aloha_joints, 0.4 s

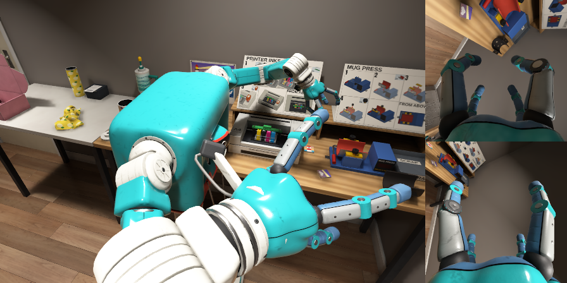R joints 33 66 43 107 -65 85 -122, 361 -399 1455, 61 78 -10, 74 -53 41, 126, tips 0 -73 123, 72 0 123, 0 72 123, -72 0 123. L joints 45 68 -20 130 -124 97 140, 477 333 1185, 67 7 -74, 2 99 11, 70, tips 0 42 123, 41 0 123, 0 -42 123, -42 0 123. Torso joints 546. Base. Camera 296 -641 1665, -23 78 -58, 96 27 -1
[0.779, 1.180, -0.343, 2.263, -2.170, 1.696, 2.441, 0.55, 0.000, 0.042, 0.123, 0.041, 0.000, 0.123, 0.000, -0.042, 0.123, -0.042, 0.000, 0.123, 0.582, 1.146, 0.753, 1.865, -1.126, 1.479, -2.123, 1.00, 0.000, -0.073, 0.123, 0.072, 0.000, 0.123, 0.000, 0.072, 0.123, -0.072, 0.000, 0.123, 0.546, 0.000, 0.000, 0.000]

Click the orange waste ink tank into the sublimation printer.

[0.815, 1.157, -0.380, 2.276, -2.220, 1.697, 2.422, 0.55, 0.000, 0.042, 0.123, 0.042, 0.000, 0.123, 0.000, -0.042, 0.123, -0.042, 0.000, 0.123, 0.582, 1.145, 0.753, 1.865, -1.125, 1.479, -2.124, 1.00, 0.000, -0.073, 0.123, 0.072, 0.000, 0.123, 0.000, 0.072, 0.123, -0.072, 0.000, 0.123, 0.546, 0.000, 0.000, 0.000]
